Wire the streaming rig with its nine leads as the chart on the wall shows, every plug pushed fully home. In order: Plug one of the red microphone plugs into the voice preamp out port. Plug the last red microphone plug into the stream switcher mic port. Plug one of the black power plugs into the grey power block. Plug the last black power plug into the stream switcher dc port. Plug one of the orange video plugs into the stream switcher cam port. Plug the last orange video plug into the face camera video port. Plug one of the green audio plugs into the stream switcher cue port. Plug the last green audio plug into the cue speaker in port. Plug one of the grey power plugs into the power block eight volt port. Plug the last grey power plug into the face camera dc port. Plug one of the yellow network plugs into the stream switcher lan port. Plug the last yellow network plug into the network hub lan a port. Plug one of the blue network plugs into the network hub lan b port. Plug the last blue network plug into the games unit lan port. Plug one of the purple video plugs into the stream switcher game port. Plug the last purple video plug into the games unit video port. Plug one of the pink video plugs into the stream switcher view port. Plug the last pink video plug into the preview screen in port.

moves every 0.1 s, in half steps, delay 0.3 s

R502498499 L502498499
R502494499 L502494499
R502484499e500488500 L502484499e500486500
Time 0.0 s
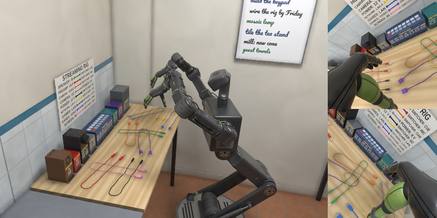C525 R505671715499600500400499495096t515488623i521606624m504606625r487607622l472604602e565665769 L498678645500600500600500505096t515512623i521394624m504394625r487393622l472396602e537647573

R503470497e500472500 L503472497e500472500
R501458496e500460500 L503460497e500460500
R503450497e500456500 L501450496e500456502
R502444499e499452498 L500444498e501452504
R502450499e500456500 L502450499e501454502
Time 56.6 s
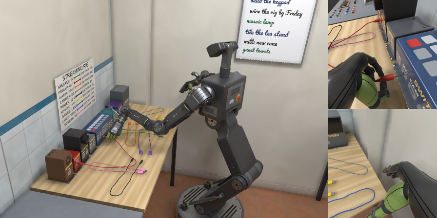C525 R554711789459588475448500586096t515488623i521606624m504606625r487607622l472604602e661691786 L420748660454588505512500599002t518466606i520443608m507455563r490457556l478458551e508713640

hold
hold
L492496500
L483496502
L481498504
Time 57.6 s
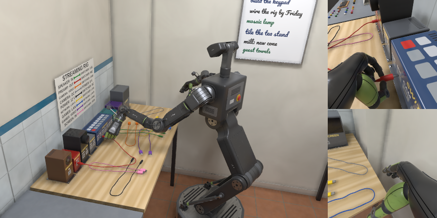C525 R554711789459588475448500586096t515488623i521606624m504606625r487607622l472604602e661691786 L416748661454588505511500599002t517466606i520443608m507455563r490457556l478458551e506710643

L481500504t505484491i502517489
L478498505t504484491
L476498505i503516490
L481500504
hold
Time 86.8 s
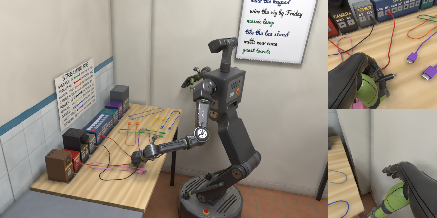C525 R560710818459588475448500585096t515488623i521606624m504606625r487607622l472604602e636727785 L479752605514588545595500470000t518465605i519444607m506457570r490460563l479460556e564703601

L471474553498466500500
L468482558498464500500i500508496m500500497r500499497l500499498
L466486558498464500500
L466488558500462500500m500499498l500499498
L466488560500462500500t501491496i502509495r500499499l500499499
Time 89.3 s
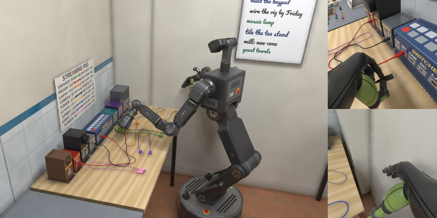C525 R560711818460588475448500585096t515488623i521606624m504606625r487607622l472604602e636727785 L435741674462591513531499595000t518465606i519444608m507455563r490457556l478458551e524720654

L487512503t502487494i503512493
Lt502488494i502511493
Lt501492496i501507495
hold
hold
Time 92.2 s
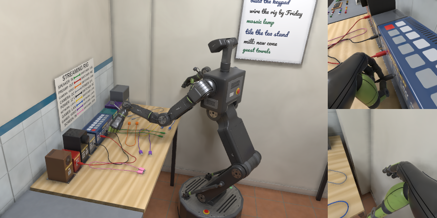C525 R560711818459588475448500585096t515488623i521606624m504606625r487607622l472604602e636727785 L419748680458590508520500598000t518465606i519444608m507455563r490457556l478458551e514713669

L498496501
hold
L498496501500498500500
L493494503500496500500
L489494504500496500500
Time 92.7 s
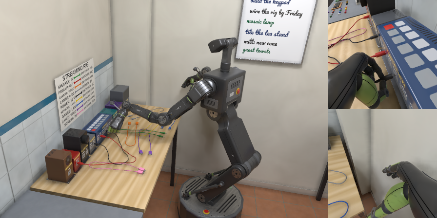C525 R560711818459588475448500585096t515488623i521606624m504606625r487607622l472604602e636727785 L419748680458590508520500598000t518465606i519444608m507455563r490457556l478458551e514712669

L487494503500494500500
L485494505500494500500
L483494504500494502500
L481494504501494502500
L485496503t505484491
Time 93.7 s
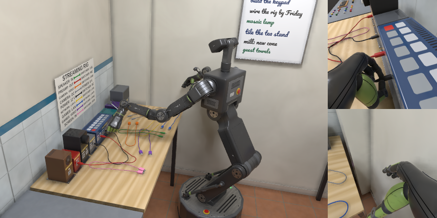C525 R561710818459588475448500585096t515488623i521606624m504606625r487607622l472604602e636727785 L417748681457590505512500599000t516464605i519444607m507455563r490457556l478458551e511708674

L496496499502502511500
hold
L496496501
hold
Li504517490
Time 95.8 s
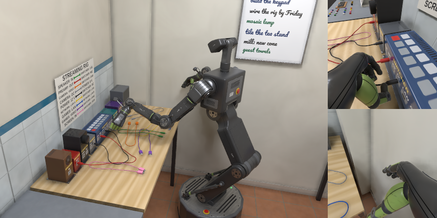C525 R560711818460588475448500585096t515488623i521606624m504606625r487607622l472604602e636727785 L422739680446584508515500599011t518471607i517434608m507457575r490460567l478461560e517715665

L557484486e527516471
L539490491
L519494496
hold
L502498499
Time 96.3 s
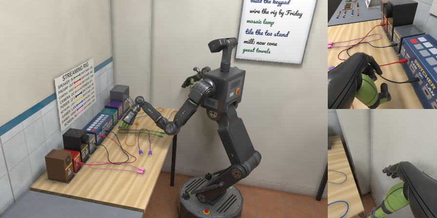C525 R560711818459588475448500585096t515488623i521606624m504606625r487607622l472604602e636727785 L439733676446584508515500599011t518471607i517434608m507457575r490460566l478461560e526722657

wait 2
L502496500t500503504i499496506
Lt500513514i497484515
Lt500526517i497470516
Lt499534512i499467508
Lt499528503
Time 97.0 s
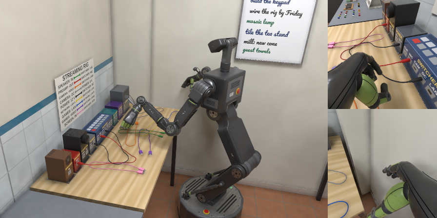C525 R560711818459588475448500585096t515488623i521606624m504606625r487607622l472604602e636727785 L440733676447584508515500599012t518472607i517434609m507457575r490460566l478461560e527723656

Lt497515499i501490499
Lt498506498
hold
L502498500500502502500t500494501i500505501
L504498507500508502500t500484502i500512501
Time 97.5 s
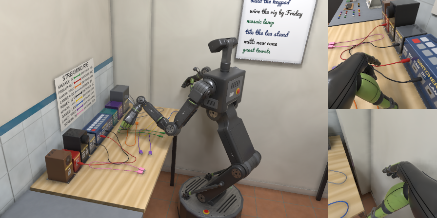C525 R560711818459588475448500585096t515488623i521606624m504606625r487607622l472604602e636727785 L440733676447584508515500599070t516511624i515395624m507456575r490460566l478461560e527723656

L507498516500514502500i500512501
L510498527500522502500i500509500
L512498536500530502500i500509499
L513498540501536502500t500498498i500510500
L514498544501538502500t500492499i500510499
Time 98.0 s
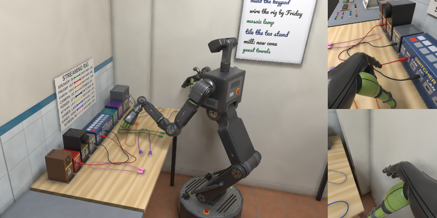C525 R560711818459588475448500585096t515488623i521606624m504606625r487607622l472604602e636727785 L441733678446584511520500598053t515500626i515407626m507456575r490460566l478461560e528723655

L514498544501540502500t500490500i500512500e510500474
L514500544501540502500t500489500i500505500e507498471
L512500544501538502500t500489500i500505500e506498475
L512502544501538502500t500500499i500503500e505498477
L512504546503540503500t500491498i501515497m500500498r500500498l501499498e505496477
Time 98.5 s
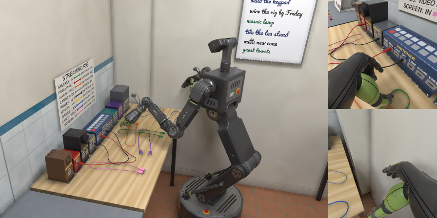C525 R560711818459588475448500585096t515488623i521606624m504606625r487607622l472604602e636727785 L444734689451583528550501586035t515490624i515422625m507456575r490460566l478461560e532724649

L512506546504540501500t500497500i500502500m499500500r501500500l501500500e503494478
L510506543504538501500e499492479
L512510544501538502500t500494500i500503500m500500499r500500499l500500501
L512512546501538502500t500500501i500498500m501500500r499500500
L512512546504538501500t500501500
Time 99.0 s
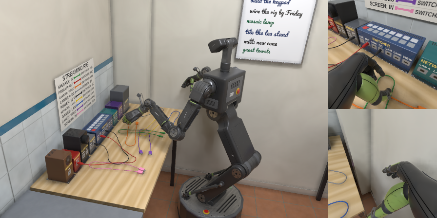C525 R560711818459588475448500585096t515488623i521606624m504606625r487607622l472604602e636727785 L447735702463582545578500563018t515478623i516434624m506457574r490460565l479461559e533723643

L510512545504538501500m500500501r500500501
L510512545504538501500
L510510545504538501500
L509508539502534500500
L507508530502524500500
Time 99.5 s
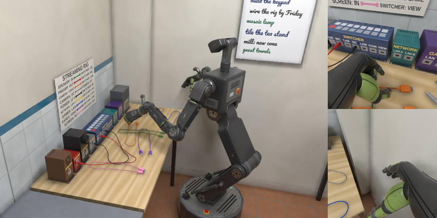C525 R560711818459588475448500585096t515488623i521606624m504606625r487607622l472604602e636727785 L451739715481580556595500532020t515478624i515429625m507457574r490460566l479461560e532721639

L504504519502516500500
L504500509
hold
hold
hold
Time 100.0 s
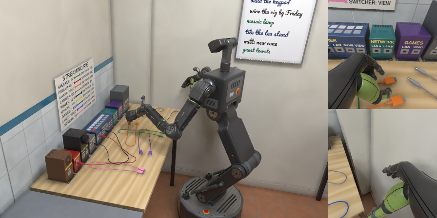C525 R560711818459588475448500585096t515488623i521606624m504606625r487607622l472604602e636727785 L453742725496579561600500506021t515478624i515429625m506457574r490460566l479461560e527718638

L495508505500502500500i500499500
L486522509t500492499i500507499m500500499r500500499l500500499
L481530510500502500500t500499500i500501500m499500500r499500500l501500500
L482532508501502502500t501489498i501510498m500500499r500500499l500500499e493498513
L488530506501502502500t500503501i500498501m500500501r500500501l500500501e494500509
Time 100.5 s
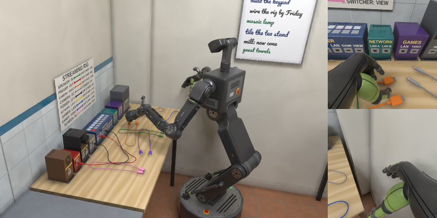C525 R560711818459588475448500585096t515488623i521606624m504606625r487607622l472604602e636727785 L452743726497579561600500505021t515478624i515428625m506457574r490460566l479461560e527718639

L493528504i499497501
L498524501
L500518500
L502510500
hold
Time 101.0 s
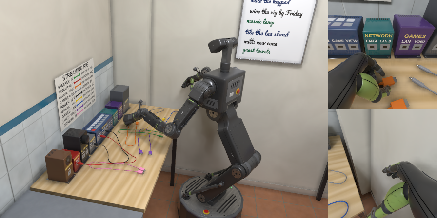C525 R560711818460588475448500585096t515488623i521606624m504606625r487607622l472604602e636727785 L448752728498579562600500503016t515475624i516431625m506457574r490460566l478461560e526718642

L504506501t498500500
hold
Lt498494500i500505500
L504508501t499494500
L504510501i500506500
L502510499t498494500i500506500
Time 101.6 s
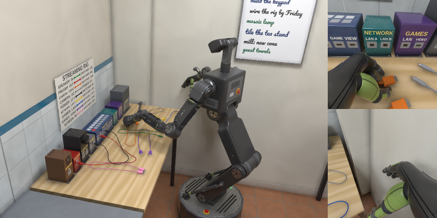C525 R560711818459588475448500585096t515488623i521606624m504606625r487607622l472604602e636727785 L448754728497578562600501503018t516477625i515430625m506457575r490460566l478461560e526719642

Lt498494500i500506500
Lt498494499i500507499
Lt498493499i500508499
Lt499493498i501508498r500500499l500500499
Lt500483495i503518494m500500497r500500497l501500497
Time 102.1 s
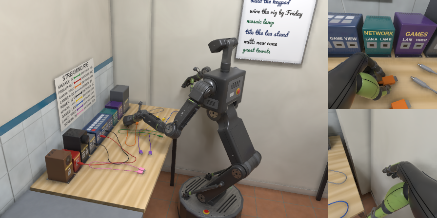C525 R560711818459588475448500585096t515488623i521606624m504606625r487607622l472604602e636727785 L448753728497578562600501503010t517471625i515435626m506457575r490460566l478461560e526719643

L506508499t502473489i505528488
L506498499t501470488i505530487m500500497r500500497l501500497
L504486499m500500497r500500497l501500497
L502474499m500500497r500500497
L502464500t501478492i504522491m500500497r500500497l500500498
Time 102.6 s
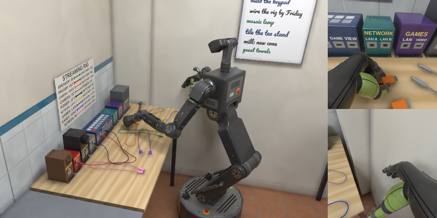C525 R560711818459588475448500585096t515488623i521606624m504606625r487607622l472604602e636727785 L448754728497578562600501503006t517468625i516438626m506456572r490460564l479461558e526719643

L502466500t500486495i502515495m500500497r500500497l500500498
L502472499m500500497l500500498
L502484499t501485495m500500497r500499497l500499498
L502492500m500500497l500499498
hold
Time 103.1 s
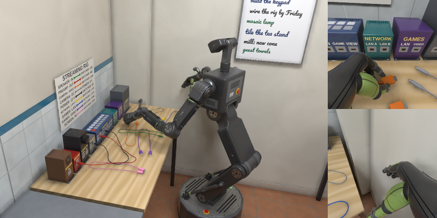C525 R560711818459588475448500585096t515488623i521606624m504606625r487607622l472604602e636727785 L448748728498579562600501503006t516468625i515438626m506456568r490460560l479461554e525718642

Lm500499498r500499499l500499499
hold
hold
L500480498m500500499r499498499l500499500
L499464494500498500500
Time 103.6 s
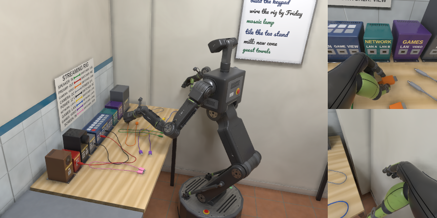C525 R560711818460588475448500585096t515488623i521606624m504606625r487607622l472604602e636727785 L448746728498579562600501503007t516469625i515438626m507456564r490459557l478459551e525717642

L497460479500486500500
L494468462498476500500
L491476449498468500500t502483495i503516495
L489482442498464500500t502481494i503519494
L489486442500462500500t502478492i504521492
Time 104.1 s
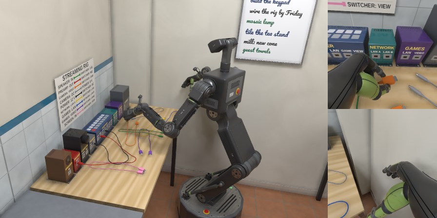C525 R560711818460588475448500585096t515488623i521606624m504606625r487607622l472604602e636727785 L447740725494579561600500510007t516469625i515438626m507455563r490457556l478458551e524717641

L489488442500462500500t502476491i504524490e513508499
L489488442498462500500t502473489i505527488
L488486444498462500500t502475491i505525490
L488490444499462498500t502478492i504521492
L488492444498462500500t501480493i503519493
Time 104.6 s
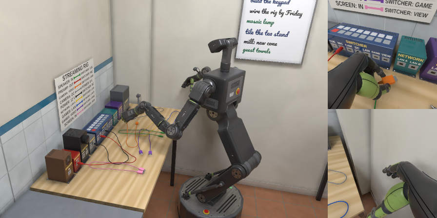C525 R560711818459588475448500585096t515488623i521606624m504606625r487607622l472604602e636727785 L443736709474579555591500542006t517468625i515438626m507455563r490457556l478458551e529719639

L488496444498464500500t502478492i504521492
L488498444498464500500t501475491i504524491
L486500443498462500500t501477492i504522492e497502514
L486502445500462500500t500485495i502514495l500500499e494500515
L486504445500462498500t500486496e494500517
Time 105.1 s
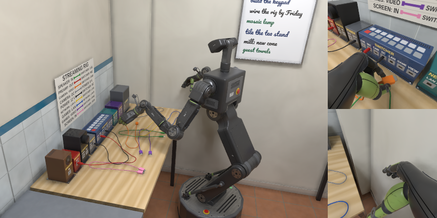C525 R560711818459588475448500585096t515488623i521606624m504606625r487607622l472604602e636727785 L439734694458580543571500570006t517468625i516438626m507455563r490457556l478458551e531722642

L488506444499462498500e492500519
L486504445498462500500l501500500e488498518
L484506447500464500500
L475514457500468500500
L470524470499476498500
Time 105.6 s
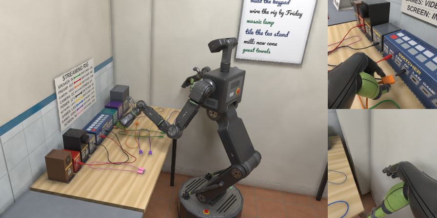C525 R560711818460588475448500585096t515488623i521606624m504606625r487607622l472604602e636727785 L434736678447581525542500591007t517469625i515438626m507455563r490457556l478458550e530722646

L468526488498486500500
L473522500t501482494i503517494
L487512503t501479493i503520493
Lt500485495i502514495
hold
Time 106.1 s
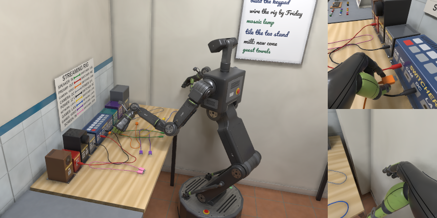C525 R560711818460588475448500585096t515488623i521606624m504606625r487607622l472604602e636727785 L426742670443581512522500598007t517469625i515438626m507455563r490457556l478458550e525721652

hold
L493498503499500504500
L487500505499500506500
L485502505498500508500
L487500503498500508500
